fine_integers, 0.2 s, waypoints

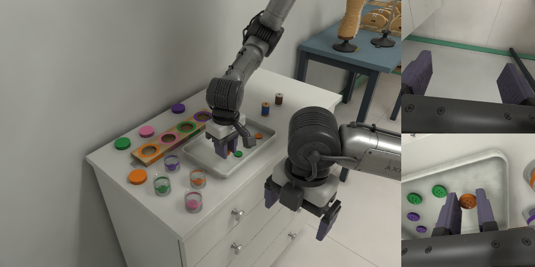R 317 -298 52, 0 0 -100, 100 -9 0, 24. L 448 -16 141, 0 0 -100, 0 100 0, 94. Base. Camera 823 136 618, -55 -57 -61, -69 72 -5
31695,-29797,5231,23219,21118,13,2388,44781,-1573,14139,4,-31414,6,9400,0,0,0

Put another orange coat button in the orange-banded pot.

34755,-29888,7331,22941,21420,13,2179,44820,-1554,14142,3,-31415,-1,9400,-21,-1,0
